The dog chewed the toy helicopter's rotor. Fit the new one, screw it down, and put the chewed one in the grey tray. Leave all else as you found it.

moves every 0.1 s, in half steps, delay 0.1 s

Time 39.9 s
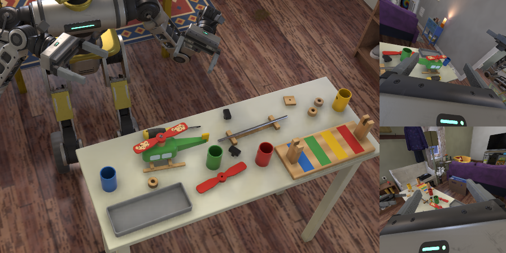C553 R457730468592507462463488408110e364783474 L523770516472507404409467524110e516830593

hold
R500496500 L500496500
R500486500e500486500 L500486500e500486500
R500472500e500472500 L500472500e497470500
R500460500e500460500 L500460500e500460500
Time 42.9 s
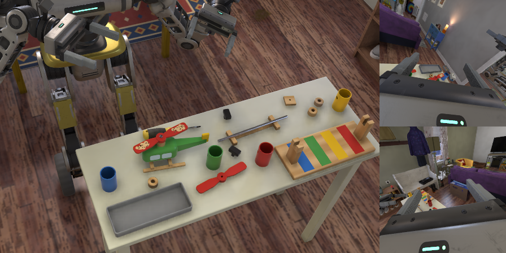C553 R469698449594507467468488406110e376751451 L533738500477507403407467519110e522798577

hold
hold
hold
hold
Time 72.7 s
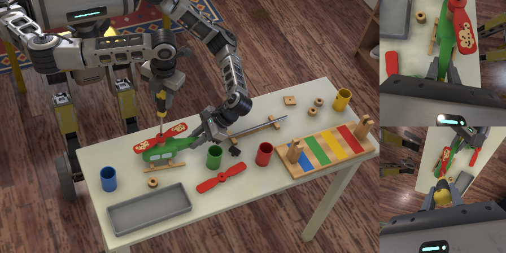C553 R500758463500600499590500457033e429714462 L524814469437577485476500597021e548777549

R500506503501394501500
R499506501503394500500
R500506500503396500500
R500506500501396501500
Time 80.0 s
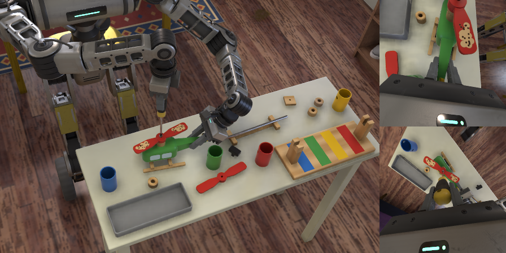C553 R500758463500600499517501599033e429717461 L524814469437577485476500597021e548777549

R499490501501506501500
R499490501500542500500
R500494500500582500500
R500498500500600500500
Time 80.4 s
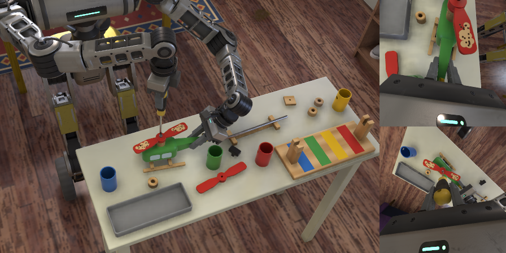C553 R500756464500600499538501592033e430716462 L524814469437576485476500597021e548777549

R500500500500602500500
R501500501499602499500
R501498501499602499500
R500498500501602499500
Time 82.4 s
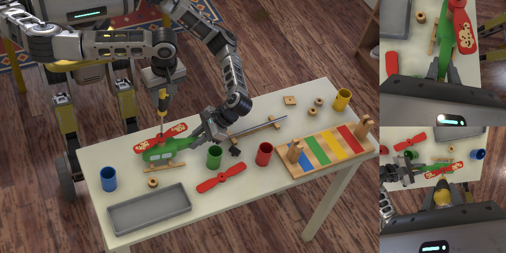C553 R501757463500600499408500461033e429707464 L524814469437576485476500597021e548777549

R500500500500596500500
R500506500500558500500
R500512500500520500500
R500510500
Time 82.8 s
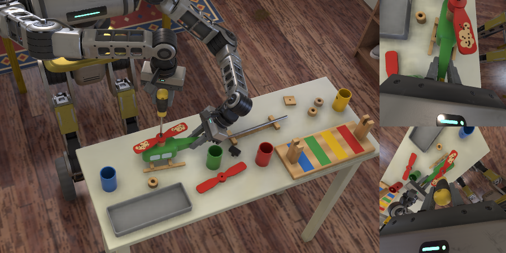C553 R501757463500600500401500516033e429706465 L524814469437576485476500597021e548777549

hold
hold
R500506500500456500500
R500506500500412500500
R500506500500396500500
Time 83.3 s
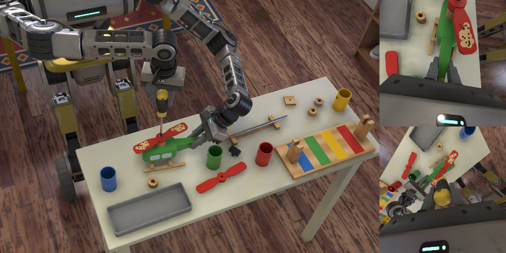C553 R501758463500600500400500504033e429706465 L524814469437576485476500597021e548777549

R500506500500396500500
R500506500500396500500
R501506501500394500500
R503506500500394500500
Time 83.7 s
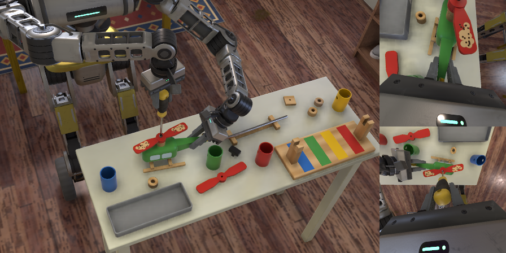C553 R500758463500600499426499433033e429709464 L524814469437576485476500597021e548777549

R503506500501396501500
R500506500503396500500
R500506500501394499500
R501506501501394499500
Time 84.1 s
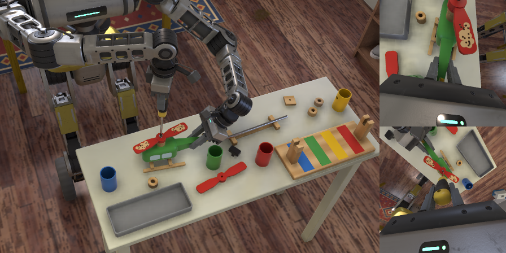C553 R501758463499600499495499400033e429711463 L524814469437576485476500597021e548777549

R501506501500394500500
R501506501501394499500
R500506500503396500500
R500506500503396500500
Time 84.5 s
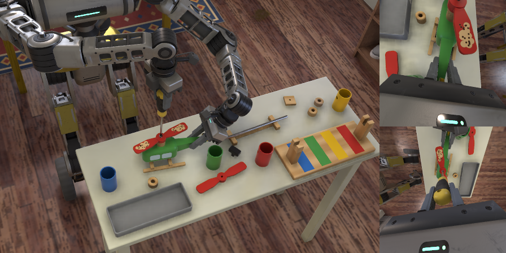C553 R500758464500600499568499426033e429713462 L524814469437577485476500597021e548777549

R500506503503394500500
R500506503501394501500
R500506503501394501500
R500506500503396500500
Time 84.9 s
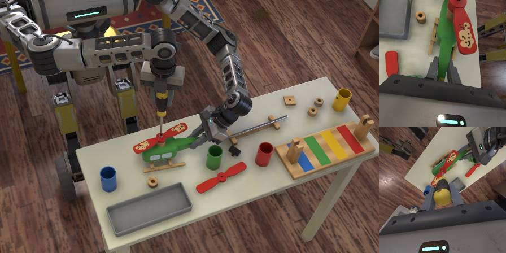C553 R500758464500600498600500495033e429714462 L524814469437577485476500597021e548777549

R500506500504396502500
R500506500501394501500
R499506501501394501500
R500506500501396501500
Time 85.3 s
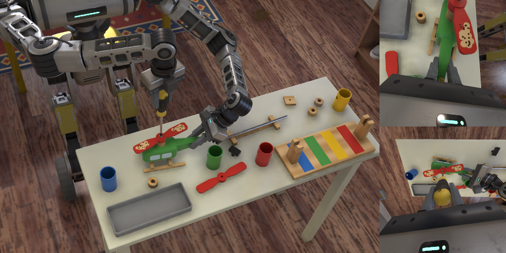C553 R500758463500600499574501567033e429716462 L524814469437577485476500597021e548777549

R500506500501402501500
R500506500501438501500
R500506500501476501500
hold
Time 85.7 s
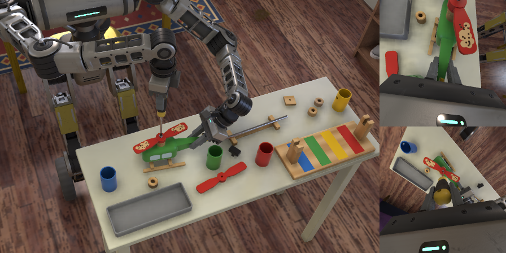C553 R500757463500600499519501598033e429717461 L524814469437577485476500597021e548777549

hold
R499496501
R499490501501506501500
R499490501501544501500
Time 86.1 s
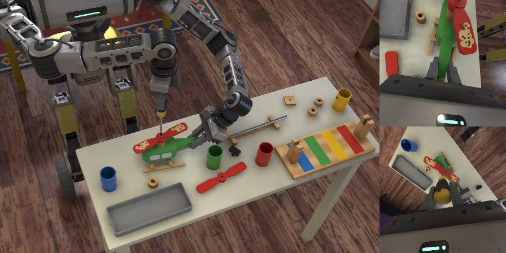C553 R500757463500600499517501599033e430717462 L524814469437576485476500597021e548777549

R500494500500582500500
R500498500499598499500
R500500500500602497500
R500500500501602499500
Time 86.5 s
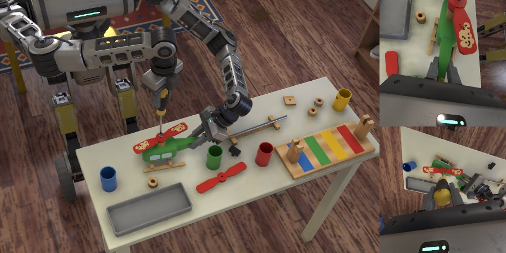C553 R500756464500600499570501571033e430715462 L524814469437576485476500597021e548777549

R500498500500602500500
R501498501500604500500
R501500501500604500500e498486504
R500500500500602500500
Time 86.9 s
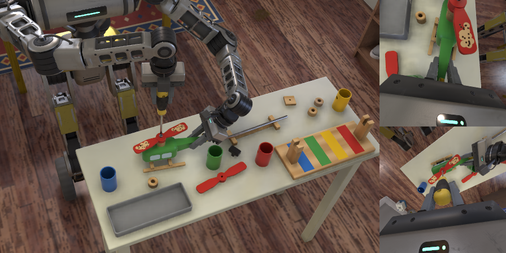C553 R500756464500600500600500500033e429714462 L524814469437576485476500597021e548777549

R500498500499602499500
R500498500499602499500
R500500500500602500500
R501500499500602500500
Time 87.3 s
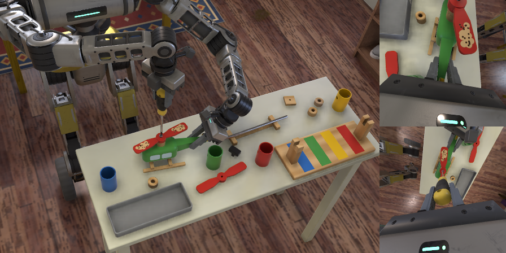C553 R500756464500600499571500430033e429712463 L524814469437576485476500597021e548777549

R501498499500604500500
R500498500500604500500
R500500500499602499500
R500500500499602499500
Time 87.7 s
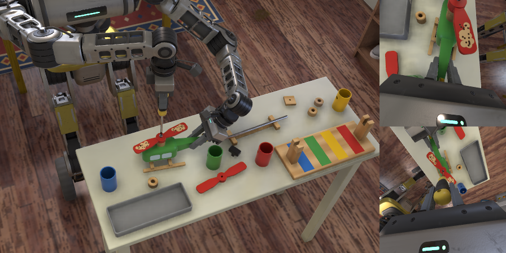C553 R501756463500600500500500400033e429710464 L524814469437576485476500597021e548777549

R500500500500602500500
R500498500500602500500
R500498500500602500500
R500498500499602499500
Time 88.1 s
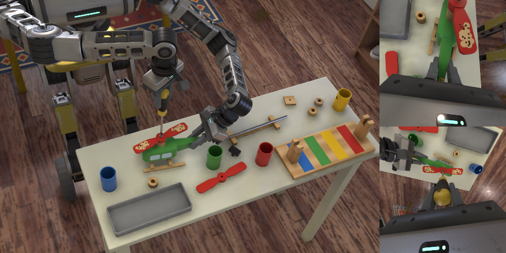C553 R501756463500600500430499429033e429708464 L524814469437576485476500597021e548777549

R500500500499604499500
R499500499500604500500
R499500499501596499500
R500506500500558500500
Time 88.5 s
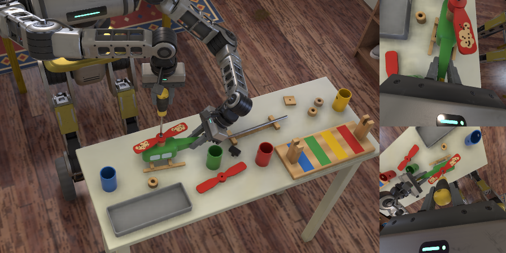C553 R501756463500600499400500499033e429706465 L524814469437576485476500597021e548777549

R500512500500520500500
R500510500
hold
hold
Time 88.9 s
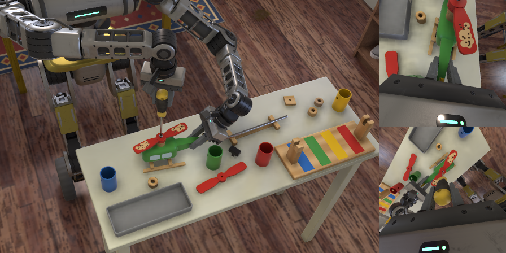C553 R500757463500600500401500517033e428705465 L524814469437576485476500597021e548777549

R500506500500456500500
R500506500500412500500
R501504499501396501500
R503504500501394501500
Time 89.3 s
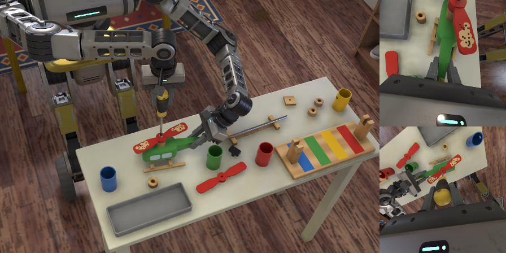C553 R500757463500600500403500475033e428706464 L524814469437576485476500597021e548777549

R501506501500396500500
R500506503500396500500
R500506500500394500500
R500504500500394500500
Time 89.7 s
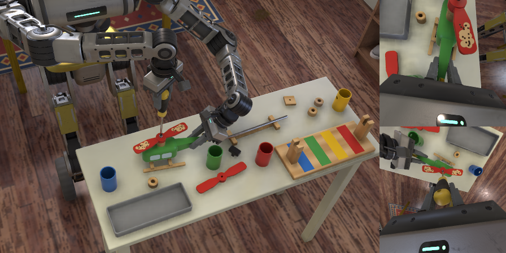C553 R501757464499600499449499414033e429709464 L524814469437576485476500597021e548777549

R500504500501394499500
R500504500503396500500
R501506501501396501500
R501506501500394500500
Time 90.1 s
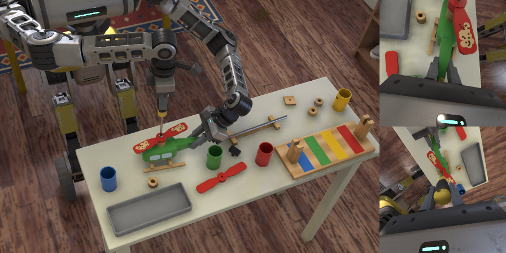C553 R500757463500600499524499403033e429711463 L524814469437576485476500597021e548777549

R499504501501394499500
R500504500503396500500
R500504500501394501500
R500504503501394501500
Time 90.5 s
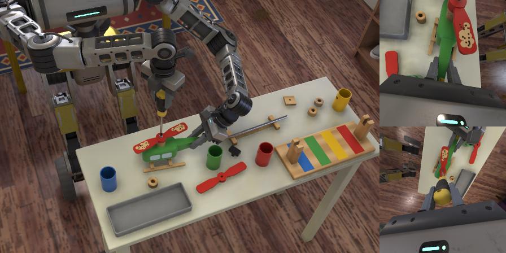C553 R500757464500600499586500449033e429713462 L524814469437576485476500597021e548777549

R499504501503396500500
R500504500503396500500
R500504500501394501500
R499504501501394501500
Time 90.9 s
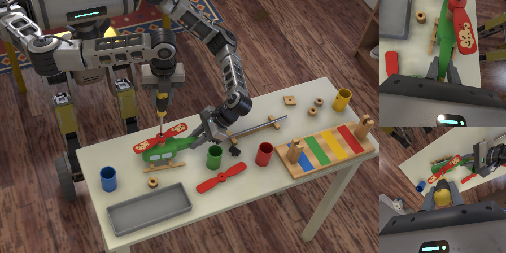C553 R500757463500600499597500524033e429715462 L524814469437576485476500597021e548777549

R499504501501394501500
R500504500501394501500
R500504500501396501500
R500504500501404501500
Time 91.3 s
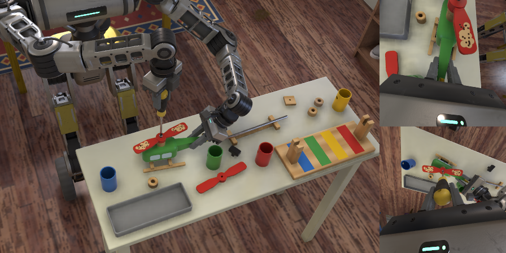C553 R500757463500600499551501586033e429716462 L524814469437576485476500597021e548777549

R500504500501438501500
R500504500501476501500
hold
hold
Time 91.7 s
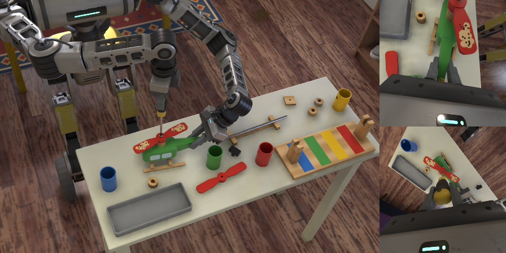C553 R500757463500600499517501599033e430717462 L524814469437576485476500597021e548777549

R499496501
R499488501 L500500500500500500529
R499488501
hold
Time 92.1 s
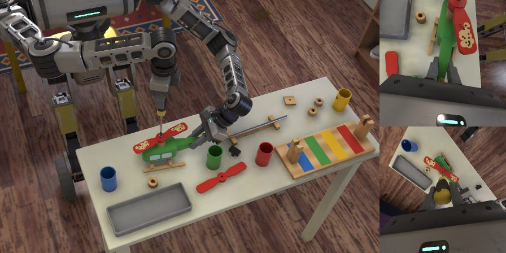C553 R500756463500600500516501599033e430716462 L524814469437576485476500597036e548777549

hold
R501496499 L503498500
R500482500 L511486503
R496466498 L522472507
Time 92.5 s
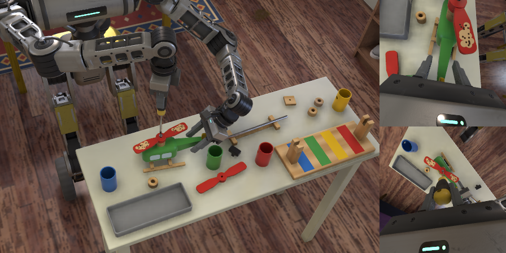C553 R500755463500600500516500599033e430716462 L524813469437576485476500597050e548777549

R482464492499502496500 L535452509
R466472480499506490500 L541434509500498500500
R441484465499508484500 L518418505501492499500
R423494457498510480500 L487410498500486497493e511480503
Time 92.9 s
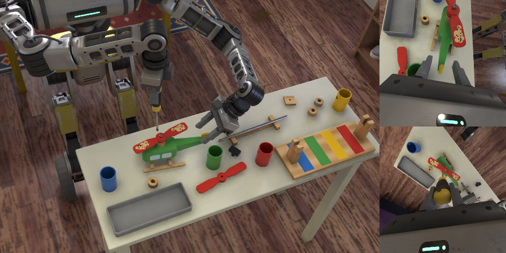C553 R495749460505600499519500598033e425713459 L531801471438577484474500597050e552772550

R413498452497512479500 L459414491500480497500
R412500451498512480500 L440428484502476496500
R412498451498510480500e378522473 L423462481502476496500
R412498451497510479500e376522486 L410496479503476497500
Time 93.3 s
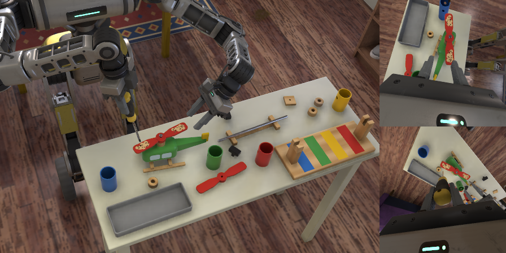C553 R476748450521598495528499596033e399717448 L521784468444579475459500591043e554769549

R412498451497512479500e376524497 L412516480501478499500
R412498451498512480500 L426524481501484499500
R420498454498510480500 L448524488501488499500
R431498460498508483500 L469516493500492500500
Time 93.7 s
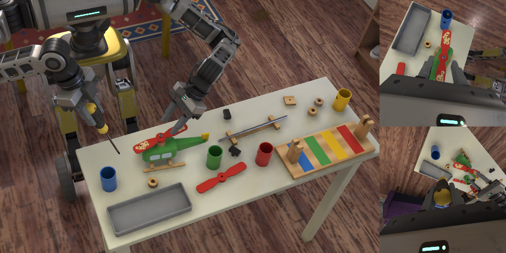C553 R456748439537593491535495593033e372722447 L503787464449580468446500584043e550773545

R450498472498506489500 L485508498
R470498482499504493500
R486498491
hold
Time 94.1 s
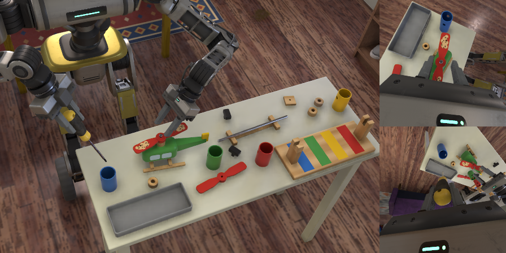C553 R447748433544589488538493592033e357727450 L501789464450580467444500583043e549775544

hold
hold
R500500500
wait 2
L496516496
L490534492
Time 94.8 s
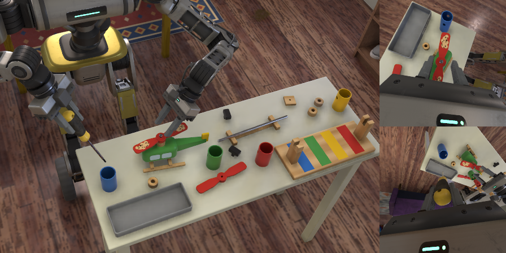C553 R446748433544589488538493592033e357727451 L501789464450580467444500583043e549775544

L490536492
L493530495
R500498500499500499500 L497526497500500497500
L499520499
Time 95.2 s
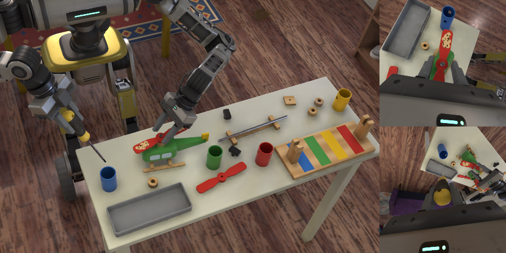C553 R446748433544589488538493592033e357727451 L499797462450580467444500583043e547778545

L500512500500500500500
hold
hold
L499500501500500500460
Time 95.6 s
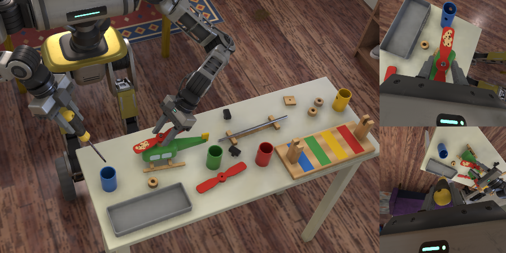C553 R447748433544589488538494592033e357727451 L499799462451581467444500583043e547778545

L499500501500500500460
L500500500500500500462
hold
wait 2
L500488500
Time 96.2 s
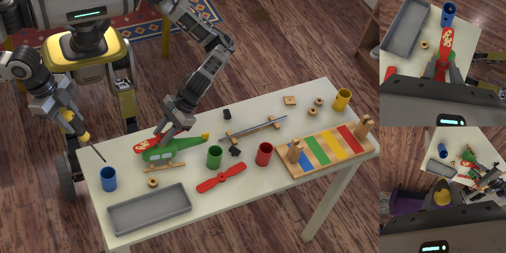C553 R446748433544589488538494592033e357727451 L499799462451581467444500583031e547778545

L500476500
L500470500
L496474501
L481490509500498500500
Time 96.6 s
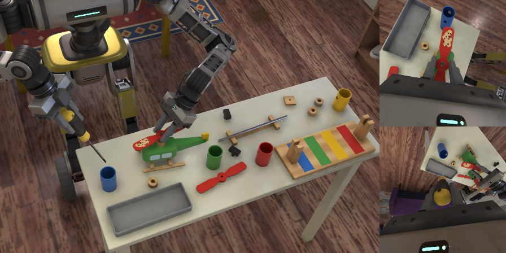C553 R446748433544589488538494592033e357727451 L499795462451581467444500583031e547777544

L463508512500494500500
L441524516500490500500
L424532518500488500500e470538503
L416534517499486501500
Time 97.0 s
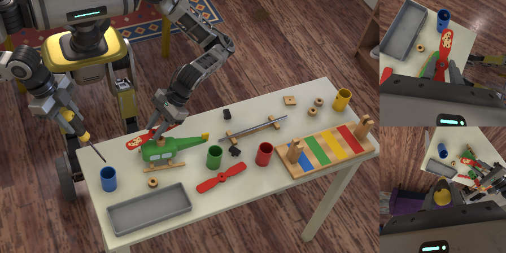C553 R446748433544589488538494592033e357727451 L491796465453581465441500581030e546779544

L413538517500486500500
L416548509500486500500
L422554501500488500500
L432554494500490500500
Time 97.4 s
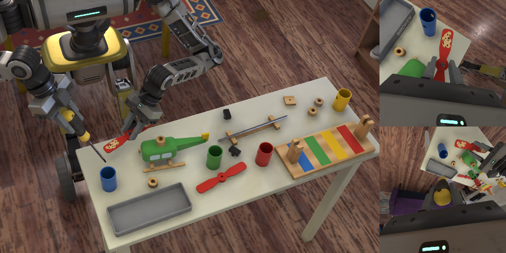C553 R446748433544589488538494592033e357727451 L472805468457581460432500574030e536789543

L445550490500490500500
L461538493
L478526496500496500500
L490512498
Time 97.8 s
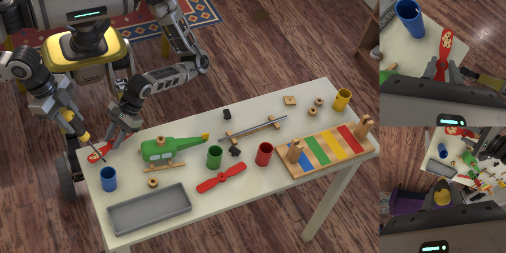C553 R446748433544589488538494592033e357727451 L460816466459581457428500569030e526795541

hold
hold
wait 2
L499512499
L499524499
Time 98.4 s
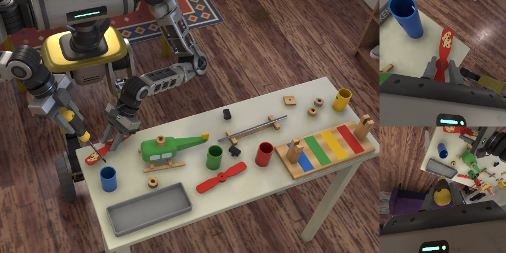C553 R446748433544589488538494592033e357727451 L458817466460581457427500568030e525796541

L500528500
L500526500
L500520500
L500516500
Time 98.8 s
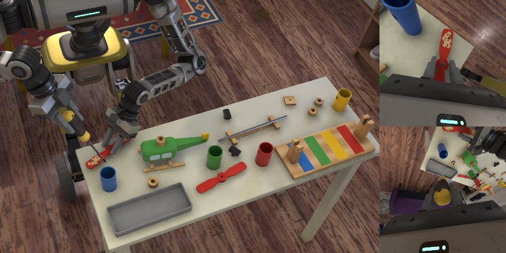C553 R446748433544589488538494592033e357727451 L458823466460581457427500568030e524797543

hold
hold
hold
L500506500500502500512
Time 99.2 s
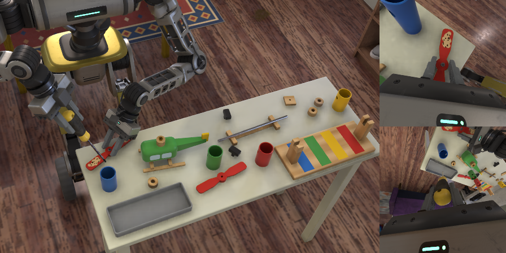C553 R446748433544589488538494592033e357727451 L458824465460580456427500568030e524797544

hold
hold
L499500501
L499492501
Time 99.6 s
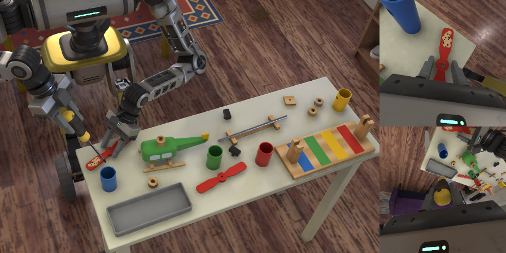C553 R446748433544589488538494592033e357727451 L458825465459580457427500569042e524797544

L500476500
L506462497
L515456492
L531454480500502500500
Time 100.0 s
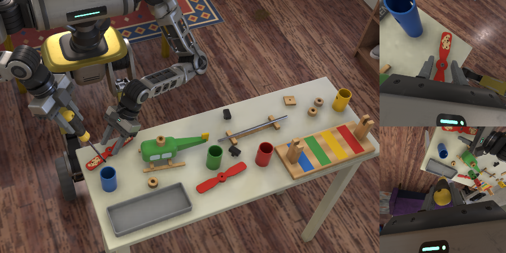C553 R446748433544589488538494592033e357727451 L459819465459580457427500569042e525796542

L551454467501504499500
L567452458501504499500e530470473
L573450455500504500500e530468473
L576452455500506500500e531466475
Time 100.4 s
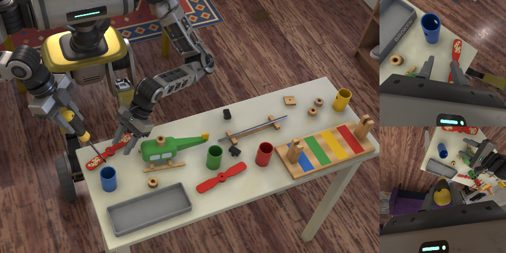C553 R447748433544589488538494592033e357727451 L471808458459581458429500571042e531791537

L581458456500506500500
L585468460500504500500
L589480465500504500500
L593490469501506499500
